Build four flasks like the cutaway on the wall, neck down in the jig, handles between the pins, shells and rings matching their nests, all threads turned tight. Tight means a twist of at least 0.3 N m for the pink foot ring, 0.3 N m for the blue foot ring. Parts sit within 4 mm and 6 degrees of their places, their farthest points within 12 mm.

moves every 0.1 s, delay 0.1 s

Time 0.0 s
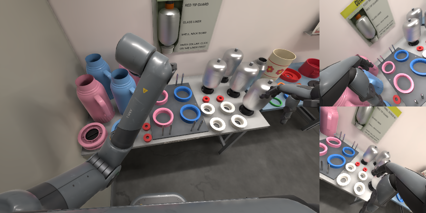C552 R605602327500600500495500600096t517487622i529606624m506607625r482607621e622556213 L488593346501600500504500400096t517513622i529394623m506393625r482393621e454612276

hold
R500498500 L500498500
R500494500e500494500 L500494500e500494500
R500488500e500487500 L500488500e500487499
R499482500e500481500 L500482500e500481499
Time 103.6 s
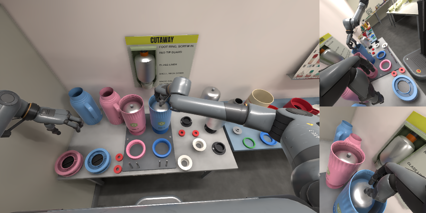C552 R500640370497600505444494583011t517534623i525561625m506562625r487542557e590583296 L401637321501600499402500479066t517497624i527416624m506412624r487460567e381592232

R538473495499485499500t500489500r500498507e533462491 L521532497500518500500t500499500i500502500m500501500
R547480494499484499500m500505500r500499505e535460485 L521531496501517500500t500488500i499507500m500506499r500500498
R552486492499483499500r500500504 L521531494501517500500t500497500i500501500m500501500r500499500
R553490492499483499500 L520532493500517500500t500491500i500503500m500504500r500500499
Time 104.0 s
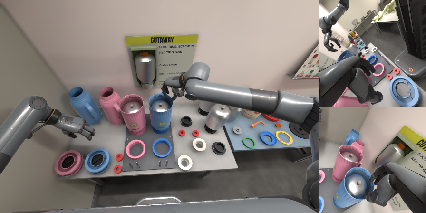C552 R514628367498600503429496570033t517523624i526572625m506572625r487540564e603569293 L410651320501600499400501505057t517492624i527419625m506418624r487460566e384596238

R553493493499483499500 L519532493500517500500t500501500i500497500m500498501r500500501
R554496493499483499500 L518532492500518500500t500501500m500499500
R555497493499483499500 L518532492500518500500
R555497493499483499500 L518532490500517500500
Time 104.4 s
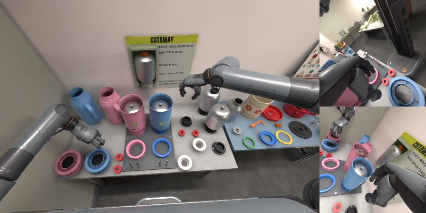C552 R537625364498600503413497549034t517522623i526572625m506572625r487540566e613557284 L419665317501600499405501532050t517487624i527420625m506420625r487460566e388600243

R554498492498483499500 L517531489500517500500
R550498492498484499500 L516531488501517501500
R544498494499486499500 L516532487501517500500
R534499496499489499500 L516532486500518500500
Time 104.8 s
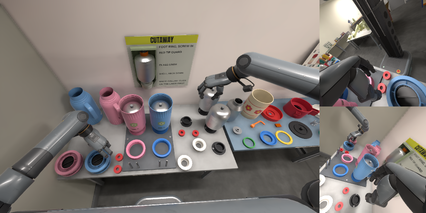C552 R559623360499600501404499526034t517522623i526572625m506572625r487540567e617554277 L426679312501600499417501555052t517488624i527419625m506419624r487460567e392604247

R522500497499493499500 L515532485500518500500
R510501498 L514531485500517500500
R503500499 L514530485500517500500
L513528484500516500500
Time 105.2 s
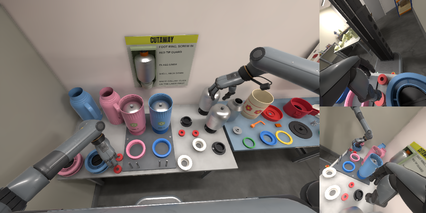C552 R569623359500600501401500515034t517521623i526572625m506572625r487540567e617554276 L433693305501600499434501575052t517488624i527419625m506419624r487460567e397608251

R500500500500500500500 L510525486500514500500
L507518490500510500500
L506511494501506500500
L502505497
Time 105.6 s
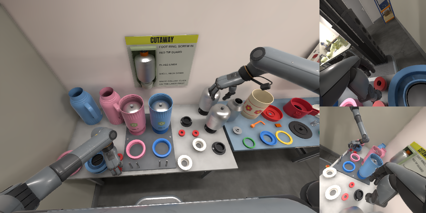C552 R569623359500600501401500515034t517521623i526572625m506572625r487540567e618554276 L437704299501600499451502587052t517488624i527419625m506419624r487460567e403611253

hold
hold
hold
hold
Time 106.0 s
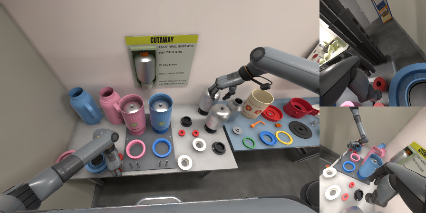C552 R569623359500600501401500515034t517522623i526572625m506572625r487540567e618554276 L438705299501600500453501588052t517488624i527419625m506419624r487460567e403611253

L500510500499500501500t500502500i500498500m500498500
L500519500
L501520501
L500516501
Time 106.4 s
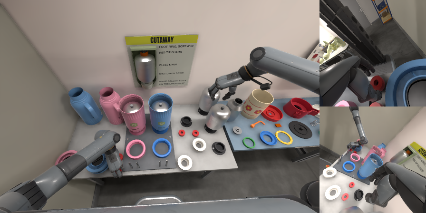C552 R569623359500600501401500515034t517521623i526572625m506572625r487540567e618554276 L438710299500600499453501588055t517489624i527417625m506418624r487460567e406612255

L499509500
hold
L500500500
hold
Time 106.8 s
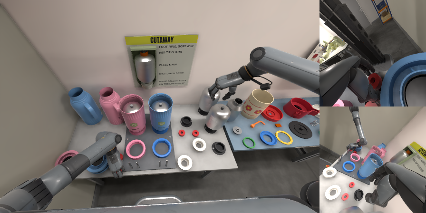C552 R569623359500600501401500515034t517522623i526572625m506572625r487540567e618554276 L438713299500600499453501588055t517489623i527417625m506417624r487460567e408613257

hold
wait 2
L500499500
hold
hold
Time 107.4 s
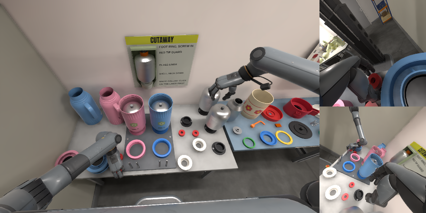C552 R569623359500600501401500515034t517521623i526572625m506572625r487540567e618554276 L438713299500600499453501588056t517489623i527417625m506417624r487460567e408613257

hold
Lt500494500i500505500m500505500
hold
Li500505500m500505500
Lt500496500i500505500m500505500
Lt500496500i500505500m500505500
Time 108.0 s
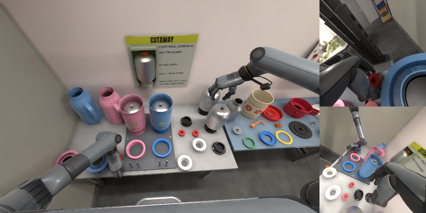C552 R569623359500600501401500515034t517522623i526572625m506572625r487540567e618554276 L438713299500600499453501588046t517484624i526422625m506422624r487460567e408613257

Li500505500m500505500
Lt500501500i500502500m500505500
Lt500497500m500501500
Lt501490498i500504499m500503499r500500498
Lt501483497i499507499m500505498r500500497
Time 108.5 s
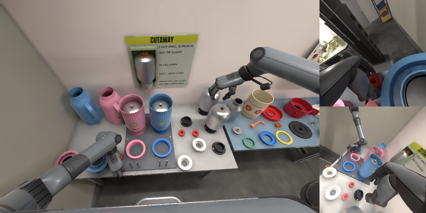C552 R569623359500600501401500515034t517522623i526572625m506572625r487540567e618554276 L438713299500600499453501588041t517484624i526426625m506427625r487460567e408613257

L500495500t501484497
L500485500500499500500t501484497i499509498m500508498r500500497
L500472500500494500500r500500497
L500461500500487500500
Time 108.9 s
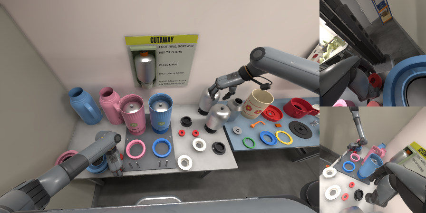C552 R569623359500600501401500515034t517522623i526572625m506572625r487540567e618554276 L438710299500600499452501588038t516481623i526426625m506426624r487460563e406613255

L500453500500484500500r500500497
L500448500500483500500
L502446502500483499500
L504446504499484499500t502484497i499508499r500499498
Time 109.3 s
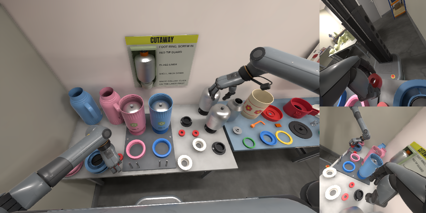C552 R569623359500600501401500515034t517522623i526572625m506572625r487540567e618554276 L438691299500600500435500576038t516481623i526426624m506427624r487460560e396608246

L508448509499485500500
L512449514499487500500e496496497
L516452518499488499500r500499498
L521456523500489499500
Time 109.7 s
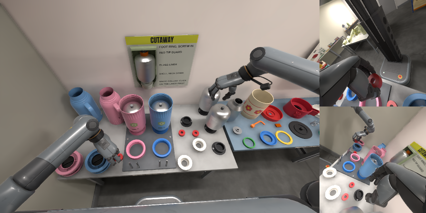C552 R569623359500600501401500515034t517521623i526572625m506572625r487540567e618554276 L441668303500600499420500560038t516481623i526426625m506427624r487459558e392605242

L525461528500489500500
L528466531500490500500
L530472534500491499500
L532477536500492499500
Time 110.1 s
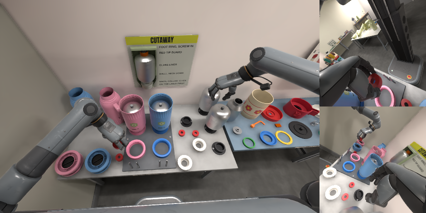C552 R569623359500600501401500515034t517521623i526572625m506572625r487540567e618554276 L451651314500600499411500546038t516481623i526426625m506427624r487458556e394606250

L534481538500493500500
L535485539500493500500
L535487539500494500500
L535487539501494500500
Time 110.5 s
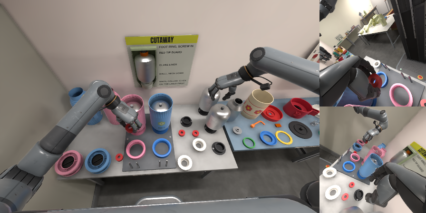C552 R569623359500600501401500515034t517521623i526572625m506572625r487540567e618554276 L466643330500600499407501536038t516481623i526426625m506427624r487458556e404606267

L535488539501495500500
L535489539501495499500
L535490540501495499500
L535491540501496500500
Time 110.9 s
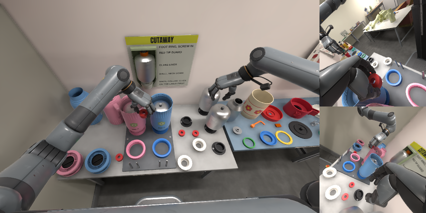C552 R569623359500600501401500515034t517521623i526572625m506572625r487540567e618554276 L481637348500600498404500528038t516481623i526426625m506427624r487458556e416602283

L534494538501496500500
L532498536
L525504528502498500500
L515509518502498500500
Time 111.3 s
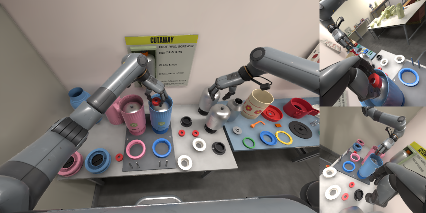C552 R569623359500600501401500515034t517521623i526572625m506572625r487540567e617554276 L496635364500600498403500523038t516481623i526426625m506427624r487458556e432593297

L506510508
L501505503
hold
hold
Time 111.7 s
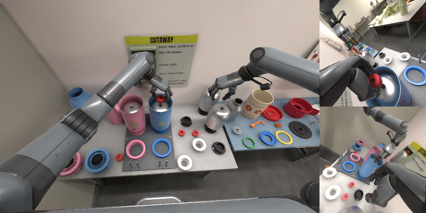C552 R569623359500600501401500515034t517521623i526572625m506572625r487540567e617554276 L501638369500600499402500522038t516481623i526426625m506427624r487458556e438590300

hold
hold
L499509499499500500500
L498518499
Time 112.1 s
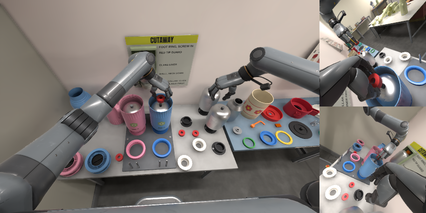C552 R569623359500600501401500515034t517522623i526572625m506572625r487540567e617554276 L501638369500600500402500522038t516481623i526426625m506427624r487458556e438590300

L499519500
L500516500
L500514500
L500513500
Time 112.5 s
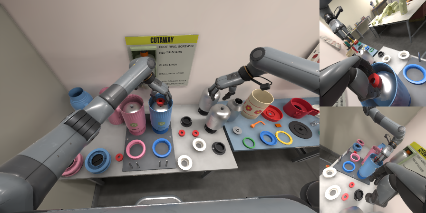C552 R569623359500600501401500515034t517521623i526572625m506572625r487540567e618554276 L501645369500600499402500522038t516481623i526426625m506427624r487458556e440591299

L500510500t503484498r500499500
L499507500
hold
L499501500
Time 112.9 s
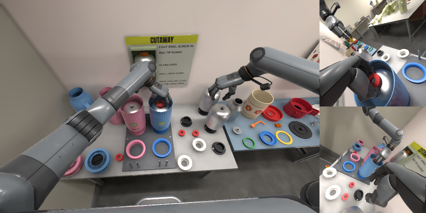C552 R569623359500600501401500515034t517521623i526572625m506572625r487540567e617554276 L501650369500600499402500522038t517481624i526426625m506427624r486457556e442591299

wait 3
Lt501492499i500504499m500504499
Lt500499500i500501500m500501500
Lt500501500i500499500m500499500
Lt500501500i500498500m500498500
Lt500502500i500498500m500497500
Lt500503500i500497500m500497500
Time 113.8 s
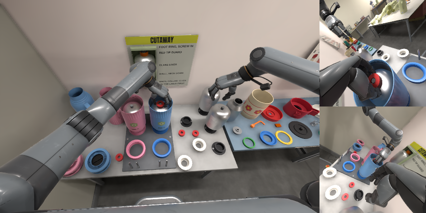C552 R569623359500600501401500515034t517521623i526572625m506572625r487540567e617554276 L500650369500600499402500522041t517483624i526425625m506425625r486457556e442591299

Lt500506500i501494500m500494500r500501504
Lt500504500i500496500r500501505
Li500497500r500501505
Lm500499500r500501505
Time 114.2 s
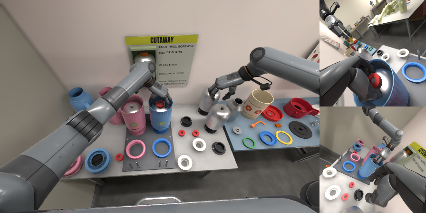C552 R569623359500600501401500515034t517522623i526572625m506572625r487540567e618554276 L500650369500600499402500522051t517487624i527419625m506420625r487458559e442591299

L500494500r500501505
L500483500r500501504
L500475500500497500500
L500473499500493500500
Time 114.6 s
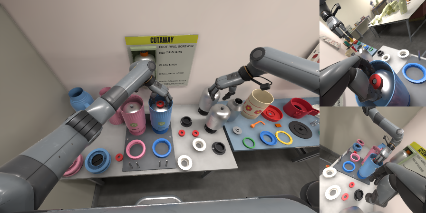C552 R569623359500600501401500515034t517521623i526572625m506572625r487540567e617554276 L500647369500600499402500522052t517488624i527419625m506419625r487459565e441591299

L499476498499488499500r500500501
L499481499499484499500
L499486499500482500500
L498486498500481500500
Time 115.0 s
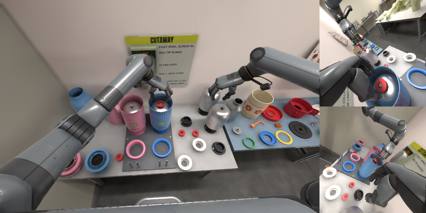C552 R569623359500600501401500515034t517521623i526572625m506572625r487540567e618554276 L500637369501600498400501505053t517488624i527419625m506419625r487459567e435594297

L497486497500482500500
L495487496500482500500
L494488494500483500500
L493489493500483500500
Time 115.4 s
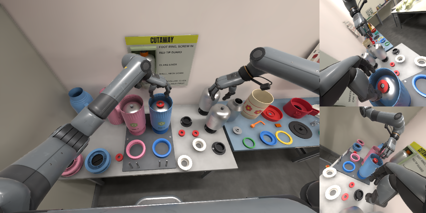C552 R569623359500600501401500515034t517521623i526572625m506572625r487540567e617554276 L499631368501600499403500477053t517488624i527419625m506419625r487459567e430599291

L491490492500483500500
L489491491500483500500
L487494489500483500500
L484497487500482501500
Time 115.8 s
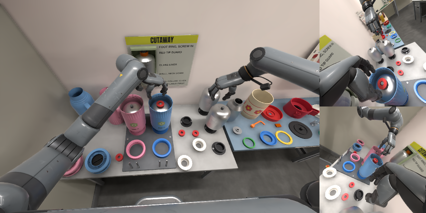C552 R569623359500600501401500515034t517522623i526572625m506572625r487540567e618554276 L495626364501600499412501453053t517488624i527419625m506419625r487459567e425604285

L483500485500482500500
L482502483500482500500
L480504482499481501500
L479507482499481501500
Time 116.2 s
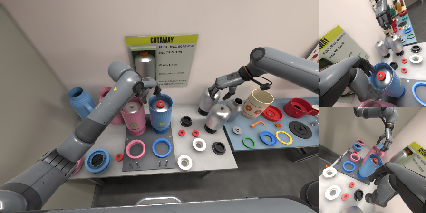C552 R569623359500600501401500515034t517521623i526572625m506572625r487540567e618554276 L488626358501600500428501430053t517488624i527419625m506419625r487459567e421610275

L477510480500482500500
L474513478500482500500
L471516476500481501500
L469519473500481501500
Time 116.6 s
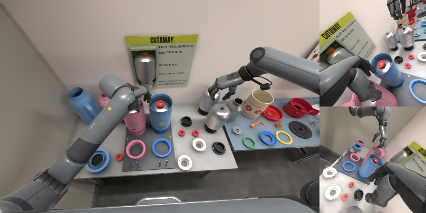C552 R569623359500600501401500515034t517521623i526572625m506572625r487540567e617554276 L477630350501600499451500413053t517488624i527419625m506419625r487459567e417616262

L467522470500483500500
L464524469500484500500
L464527469500486501500
L466530470499488501500
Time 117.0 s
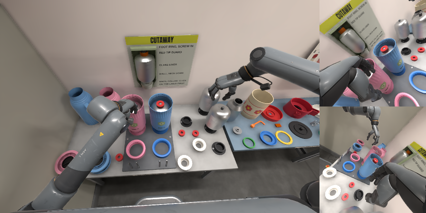C552 R569623359500600501401500515034t517521623i526572625m506572625r487540567e617554276 L463639337502600500476500403053t517488624i527419625m506419625r487459567e413619241

L468534473499490500500
L470538475500492500500
L473542477500493501500
L477545480500494501500
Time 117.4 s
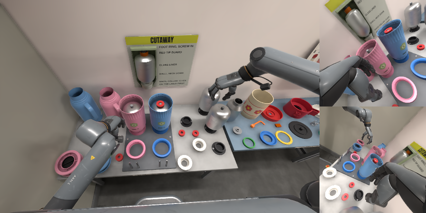C552 R569623359500600501401500515034t517521623i526572625m506572625r487540567e618554276 L449653326502600500492500400053t517488624i527419625m506419625r487459567e411617220

L481548484500495500500
L485550487500495500500
L489552490500496500500
L492553493500497500500
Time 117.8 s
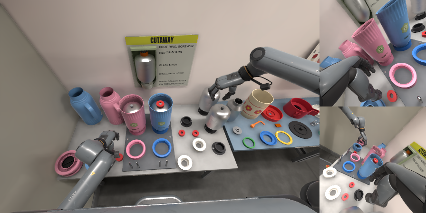C552 R569623359500600501401500515034t517522623i526572625m506572625r487540567e618554276 L440674318501600500500500400053t517488624i527419625m506419625r487459567e414615210

L495552496500497500500
L498548498
L500540499
L500528500501499500500
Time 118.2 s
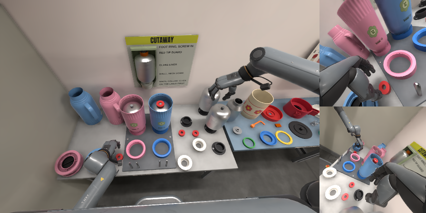C552 R569623359500600501401500515034t517522623i526572625m506572625r487540567e618554276 L438696316501600499504499400053t517488624i527419625m506419625r487459567e421618210

L500515500
L500506499
L500501500
hold
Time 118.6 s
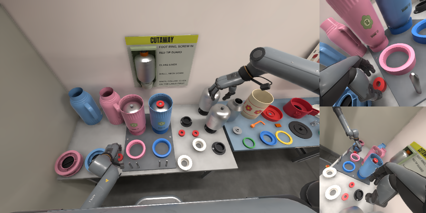C552 R569623359500600501401500515034t517521623i526572625m506572625r487540567e618554276 L438705316501600500505500400053t517488624i527419625m506419625r487459567e425620212

hold
hold
L499510500t500502500i500498500m500498500
L499520500499500501500
L499521500
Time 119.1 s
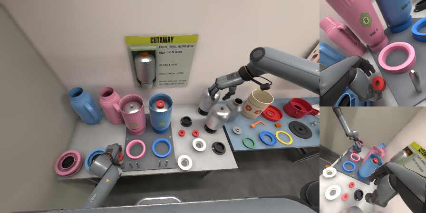C552 R569623359500600501401500515034t517521623i526572625m506572625r487540567e618554276 L437708316501600500505500400054t517489624i527418625m506418625r487459567e425620213

L499517501500499500500
L499510500
hold
hold
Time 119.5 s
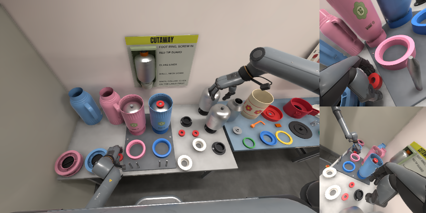C552 R569623359500600501401500515034t517521623i526572625m506572625r487540567e618554276 L437714316501600500506499400056t517490624i527417625m506417625r487459567e428622216

hold
hold
Lt500496500i500505500m500505500
hold
Lm500505500
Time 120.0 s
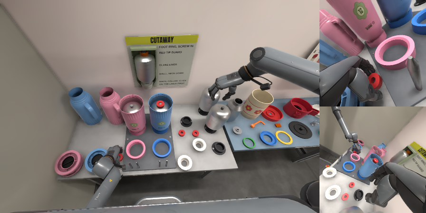C552 R569623359500600501401500515034t517521623i526572625m506572625r487540567e618554276 L437714316501600500506500400053t517488624i527419625m506419625r487459567e429622216

Lt500496500i500505500m500505500
Li500505500m500505500
Lt500496500i500505500m500505500
Lt500496500i500505500m500505500
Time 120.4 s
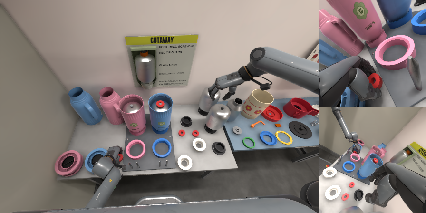C552 R569623359500600501401500515034t517521623i526572625m506572625r487540567e618554276 L437714316501600500506500400042t517484624i526425625m506425625r487459567e429622216

Lt500500499i500501500m500505500
Lt500497499i500501499m500501499
Lt500490498i500504499m500503498r500500498
Lt501484498i499506499m500504498r500500497
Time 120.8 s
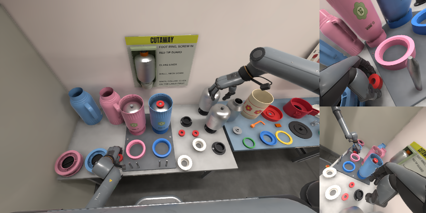C552 R569623359500600501401500515034t517521623i526572625m506572625r487540567e618554276 L437714316501600500506500400040t517484623i526427624m506428625r487459567e429622216

Lt501487499
L500494500500501500500m500505499r500500497
L500484500500502500500t501489498i499507499m500506499r500500497
L500473500500505500500t501488498
